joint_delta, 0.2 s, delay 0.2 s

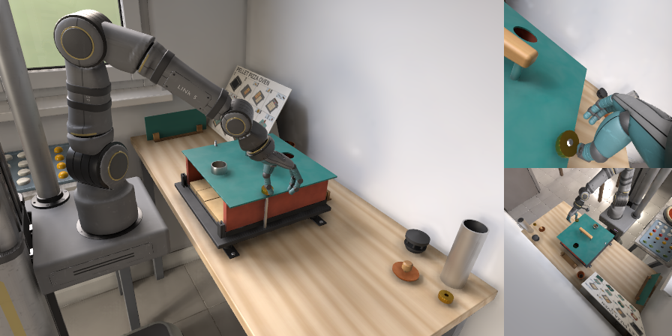R joints -41 -3 -70 125 9 19 -17, 427 -178 161, 0 0 -100, 94 -35 0, 37, tips 5 19 103, 18 68 105, 3 69 105. Torso joints 515. Base. Camera 8 -748 601, 45 75 -48, 87 -50 4

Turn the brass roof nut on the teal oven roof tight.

R625423657556291495691518t507482502i500500500m500500500 B500500500
